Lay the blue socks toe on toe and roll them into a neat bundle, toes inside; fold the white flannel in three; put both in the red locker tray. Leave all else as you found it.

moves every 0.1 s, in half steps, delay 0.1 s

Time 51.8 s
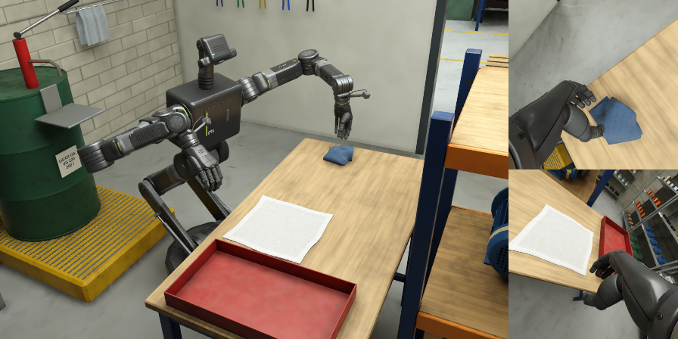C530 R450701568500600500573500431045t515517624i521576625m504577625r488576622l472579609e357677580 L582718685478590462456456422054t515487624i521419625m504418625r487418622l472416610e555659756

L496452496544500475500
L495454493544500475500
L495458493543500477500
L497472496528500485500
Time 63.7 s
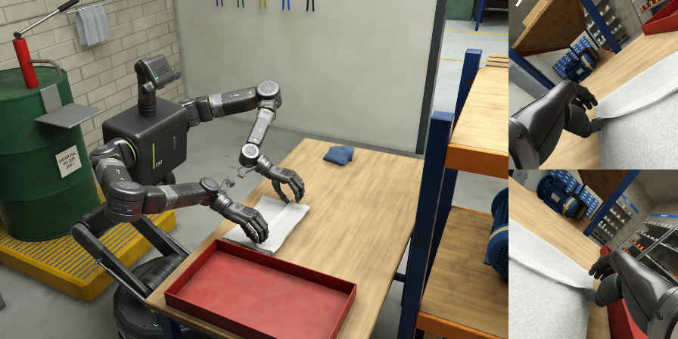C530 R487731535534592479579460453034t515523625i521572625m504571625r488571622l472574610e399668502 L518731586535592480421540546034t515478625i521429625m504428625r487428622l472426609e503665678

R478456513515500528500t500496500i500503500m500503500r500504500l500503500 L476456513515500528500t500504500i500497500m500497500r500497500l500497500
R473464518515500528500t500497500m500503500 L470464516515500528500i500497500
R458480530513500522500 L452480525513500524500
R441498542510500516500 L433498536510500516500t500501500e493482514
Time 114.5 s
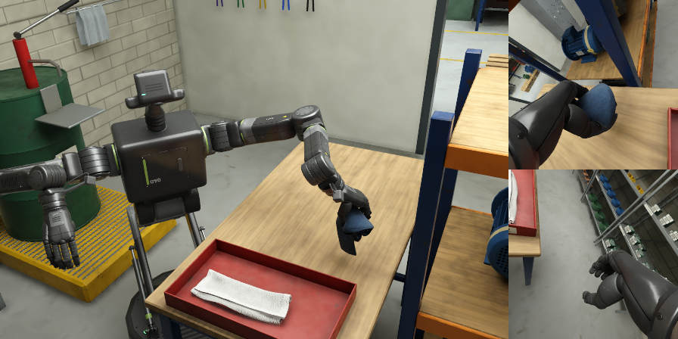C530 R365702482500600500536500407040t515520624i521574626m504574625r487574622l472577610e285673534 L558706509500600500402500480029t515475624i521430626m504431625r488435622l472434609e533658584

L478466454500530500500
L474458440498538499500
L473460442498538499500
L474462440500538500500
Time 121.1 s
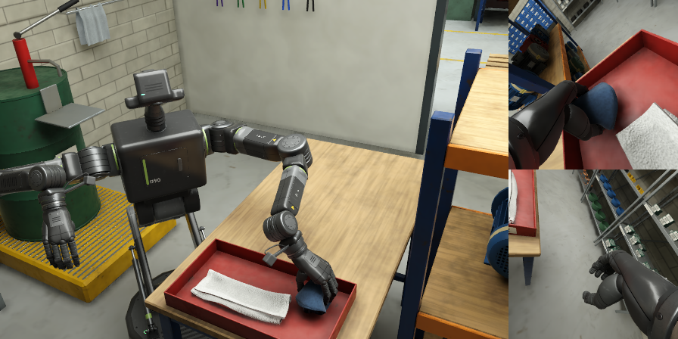C530 R365702482500600500536500407040t515520624i521574626m504574625r487574622l472577610e285673534 L525736469500600500413500549043t515482624i521424625m504424625r488424622l473421609e520672559

Lt500503500i500497500m500497500r500497500l500497500
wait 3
Lt500503500i500497500m500497500r500497500l500498500
hold
Ll500498500
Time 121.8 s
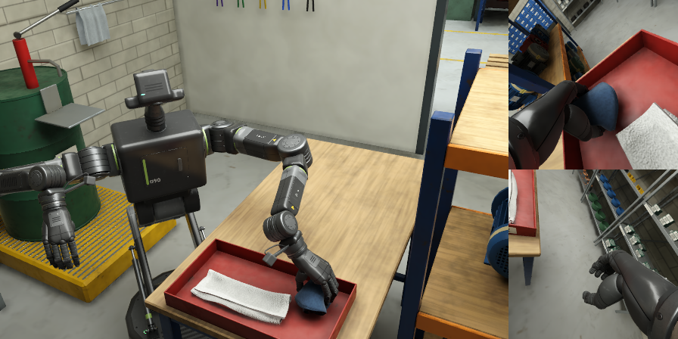C530 R365702482500600500536500407040t515520624i521574626m504574625r487574622l472577610e285673534 L525736469500600500413500549051t515486624i521420625m504420625r488420622l473418609e520672559

hold
Lt500503500i500497500m500497500r500497500l500497500
hold
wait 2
Lt500503500i500497500m500497500r500497500l500499500
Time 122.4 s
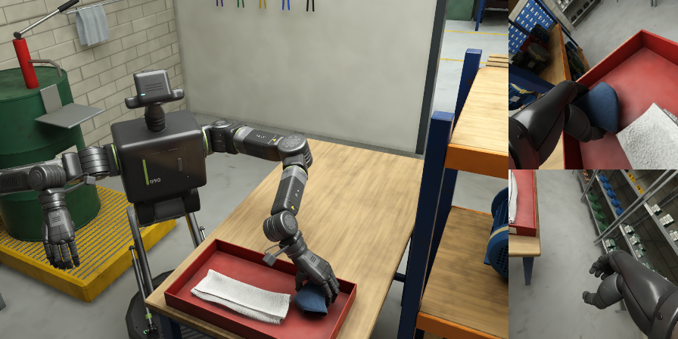C530 R365702482500600500536500407040t515520624i521574626m504574625r487574622l472577610e285673534 L525736469500600500413500549059t515490624i521416625m504416625r488416622l473414609e520672559

hold
Ll500499500
Ll500499500
Lt500503500i500497500m500497500r500497500l500496499
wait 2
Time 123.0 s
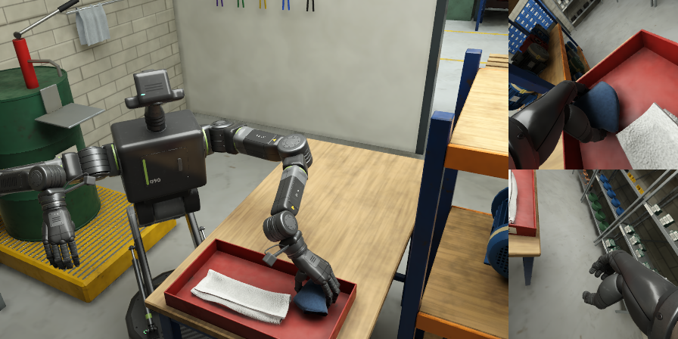C530 R365702482500600500536500407040t515520624i521574626m504574625r487574622l472577610e285673534 L525736469500600500413500549069t515495624i521411625m504411625r488411622l472409608e520672559

Ll500501500
Lt500503500i500497500m500497500r500497500l500498500
Ll500497499
hold
hold
Lt500503500i500497500m500497500r500497500l500498499
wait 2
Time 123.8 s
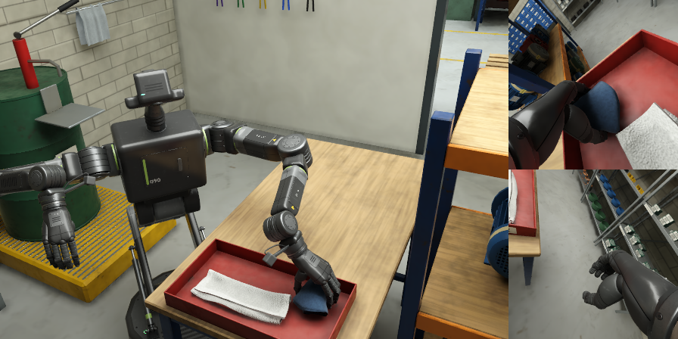C530 R365702482500600500536500407040t515520624i521574626m504574625r487574622l472577610e285673534 L525736469500600500413500549077t515499624i521407625m504407625r487406622l472406607e520672559

Ll500501500
L499478502t500503500i500498500m500498500r500497500l500499500
L499454502l500499500
L499434502l500499500
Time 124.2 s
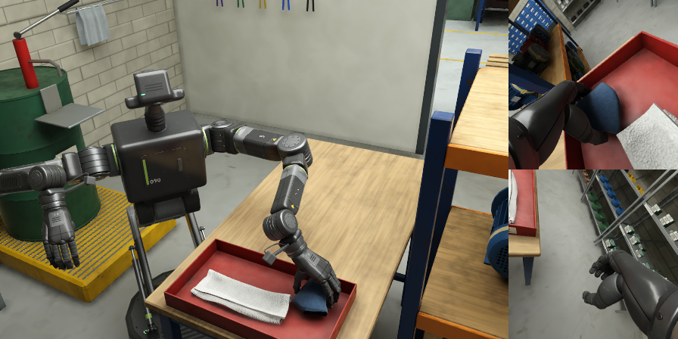C530 R365702482500600500536500407040t515520624i521574626m504574625r487574622l472577610e285673534 L525732469500600500413500549083t515503624i521404625m504404625r487403622l472404607e520670559

L497426505l500498499e497462505
L488420510e496458507
L477412515e497454514
L465408530500504500500
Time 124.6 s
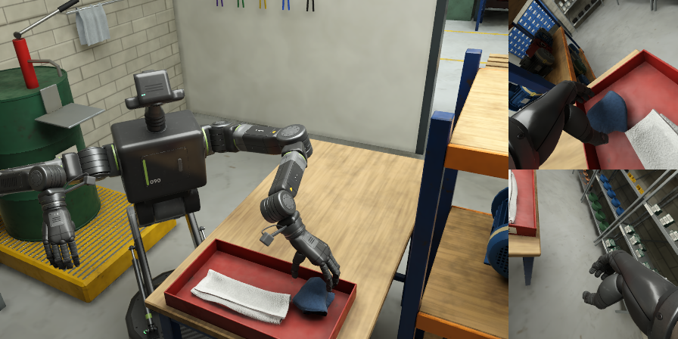C530 R365702482500600500536500407040t515520624i521574626m504574625r487574622l472577610e285673534 L522716471500600500413500549084t515503624i521404625m504404625r487403622l473404606e520661561

L461412547501506498500
L463428573500514500500
L474450597500524500500e547472586
L489476615502532501500
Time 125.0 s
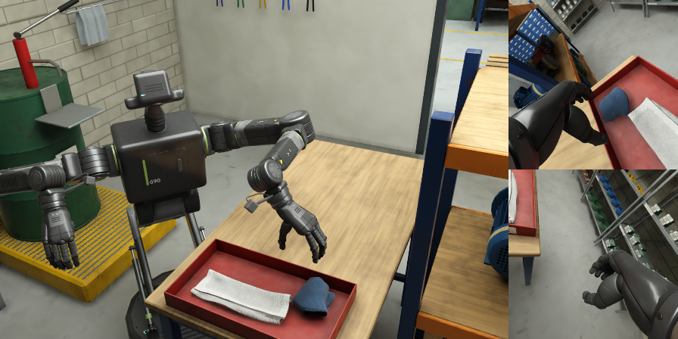C530 R365702482500600500536500407040t515520624i521574626m504574625r487574622l472577610e285673534 L515701484501600499418501558084t515503624i521404625m504404625r487403622l473404606e526654573

L497490626502536501500
L501502628501538503500
L501504628501538503500
L502506626502538501500e533540635
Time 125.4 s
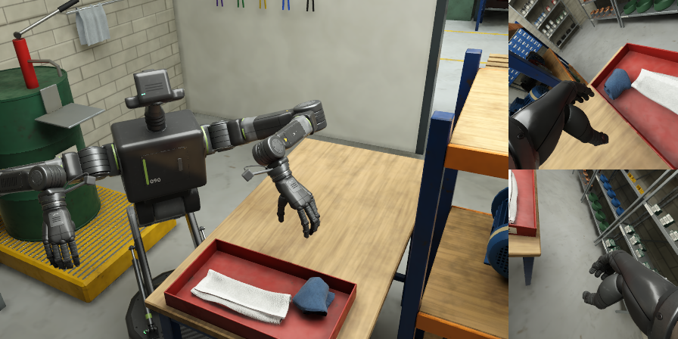C530 R365702482500600500536500407040t515520624i521574626m504574625r487574622l472577610e285673534 L515700513500600499438500579084t515503624i521404625m504404625r487403622l473404606e538659598

L503504629502538501500
L503504629502538501500
L501506628502538501500
L499504591502528501500
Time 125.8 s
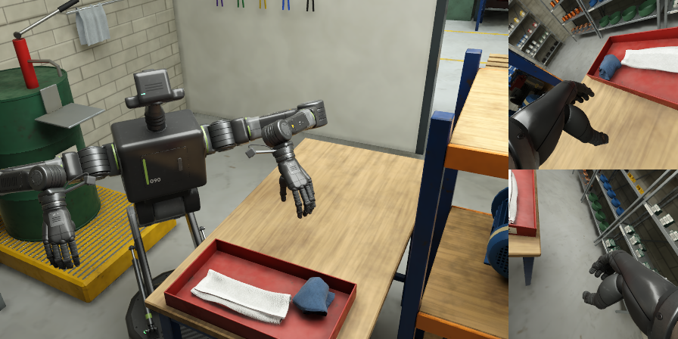C530 R365702482500600500536500407040t515520624i521574626m504574625r487574622l472577610e285673534 L516701536500600500458500591084t515503624i521404625m504404625r487403622l473404606e541671627

L500500540500514500500
L501500507
hold
L501500498502500501500
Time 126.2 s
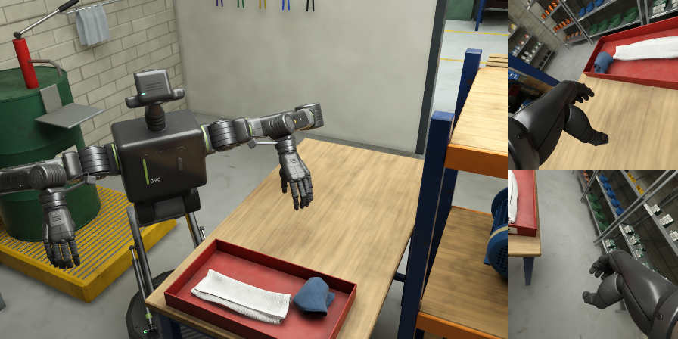C530 R365702482500600500536500407040t515520624i521574626m504574625r487574622l472577610e285673534 L516702541500600499464501593084t515503624i521404625m504404625r487403622l473404606e540674633

hold
hold
hold
hold
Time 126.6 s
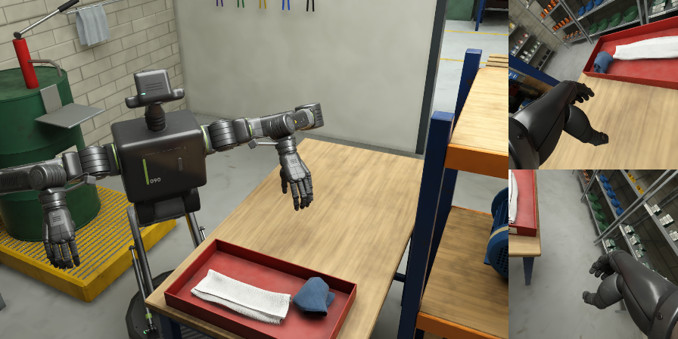C530 R365702483500600500536500407040t515520624i521574626m504574625r487574622l472577610e285673534 L516702541500600500464500593084t515503624i521404625m504404625r487403622l473404606e540674633

hold
hold
hold
hold
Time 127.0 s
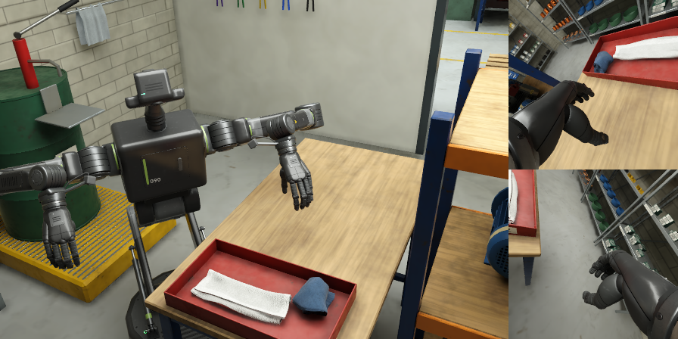C530 R365702483500600500536500407040t515520624i521574626m504574625r487574622l472577610e285673534 L516702541500600500464500593084t515503624i521404625m504404625r487403622l473404606e540674633

hold
hold
hold
hold
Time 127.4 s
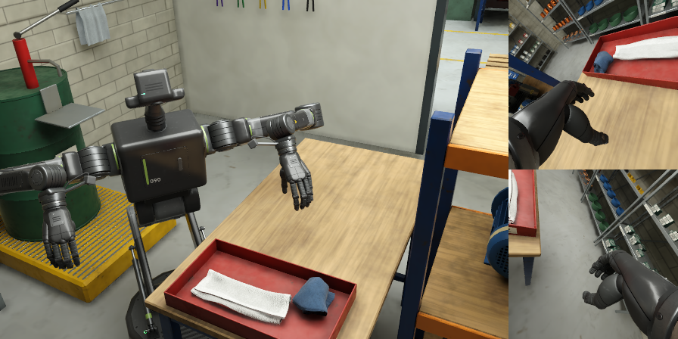C530 R365702483500600500536500407040t515520624i521574626m504574625r487574622l472577610e285673534 L516702541500600500464500593084t515503624i521404625m504404625r487403622l473404606e540674633

done
